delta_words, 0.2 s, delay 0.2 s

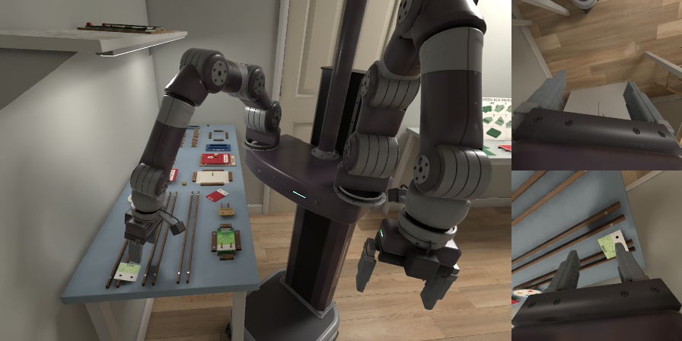R -264 512 489, -24 97 6, -19 1 -98, 58. L 253 366 282, 0 100 -1, 96 0 -26, 94. Base. Camera 586, 3 48 88, 100 -6 0

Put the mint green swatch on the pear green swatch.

R left 49 down 14 near 22 ccw 18 tipleft 4 L right 0 tipaway 0 B500500500
